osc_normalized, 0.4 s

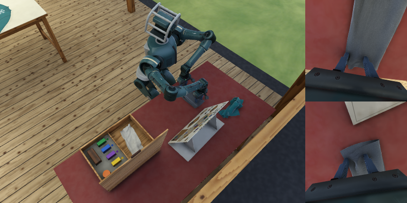R 446 -138 16, 0 -1 -100, -42 -91 1, 45. L 273 -68 15, 0 -1 -100, -40 -92 1, 45. Base. Camera 678 -1184 1485, -31 48 -82, 86 50 -3

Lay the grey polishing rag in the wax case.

[-0.006, -0.002, -0.030, 0.000, 0.000, 0.000, 0.18, -0.003, -0.002, -0.021, 0.000, 0.000, 0.000, 0.19, 0.000, 0.000, 0.000]
